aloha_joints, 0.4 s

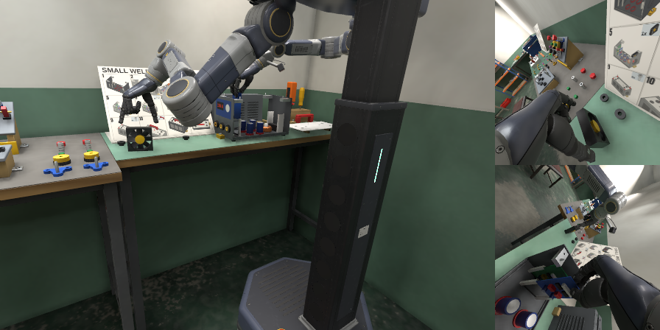R joints 24 89 -95 105 73 -40 -14, 438 83 1004, 41 10 -90, -9 99 8, 0, tips 15 40 124, 23 53 125, 6 52 125, -10 43 56, -22 42 51. L joints 87 51 -77 106 16 -101 72, 395 490 926, -1 0 -100, -28 -96 0, 65, tips 15 8 124, 15 -101 125, 6 -44 74, -10 -41 66, -21 -40 59. Torso joints 595. Base. Camera -550 689 1104, 78 -53 -34, -55 -83 5
[1.510, 0.887, -1.351, 1.848, 0.280, -1.764, 1.252, 0.68, 0.015, 0.008, 0.124, 0.015, -0.101, 0.125, 0.006, -0.044, 0.074, -0.010, -0.041, 0.066, -0.021, -0.040, 0.059, 0.421, 1.552, -1.653, 1.831, 1.267, -0.698, -0.249, 0.00, 0.015, 0.040, 0.124, 0.023, 0.053, 0.125, 0.006, 0.052, 0.125, -0.010, 0.043, 0.056, -0.022, 0.042, 0.051, 0.595, 0.000, 0.000, 0.000]

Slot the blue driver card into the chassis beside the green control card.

[1.510, 0.887, -1.351, 1.849, 0.280, -1.764, 1.252, 0.68, 0.015, 0.007, 0.124, 0.015, -0.101, 0.125, 0.006, -0.044, 0.074, -0.010, -0.041, 0.066, -0.021, -0.040, 0.059, 0.419, 1.530, -1.670, 1.824, 1.239, -0.686, -0.247, 0.00, 0.016, 0.051, 0.120, 0.022, 0.049, 0.123, 0.006, 0.047, 0.123, -0.010, 0.043, 0.056, -0.022, 0.042, 0.050, 0.595, 0.000, 0.000, 0.000]
